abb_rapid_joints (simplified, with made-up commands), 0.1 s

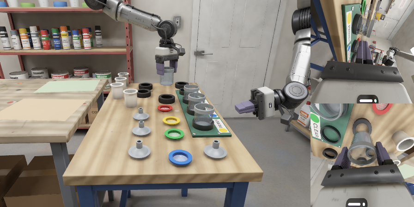R joints -33 42 -61 122 -13 -72 34, -27 -178 1005, 0 0 -100, 63 -78 0, 66. L joints -2 22 -47 66 122 -52 -40, 237 54 932, 0 -97 -25, 0 -25 97, 0. Torso joints 708. Base. Camera 870 -251 1210, -93 2 -37, 2 100 0
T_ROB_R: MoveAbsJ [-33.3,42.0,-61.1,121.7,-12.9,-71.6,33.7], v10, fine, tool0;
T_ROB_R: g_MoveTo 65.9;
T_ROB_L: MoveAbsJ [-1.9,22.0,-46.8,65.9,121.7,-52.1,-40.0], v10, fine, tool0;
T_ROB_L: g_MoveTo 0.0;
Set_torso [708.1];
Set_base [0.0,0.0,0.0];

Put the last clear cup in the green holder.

T_ROB_R: MoveAbsJ [-34.7,35.3,-64.7,117.6,-19.0,-73.5,35.2], v400, fine, tool0;
T_ROB_R: g_MoveTo 61.1;
T_ROB_L: MoveAbsJ [-1.9,21.9,-46.8,65.7,121.8,-52.2,-40.1], v10, fine, tool0;
T_ROB_L: g_MoveTo 0.3;
Set_base [-0.1,0.0,0.0];
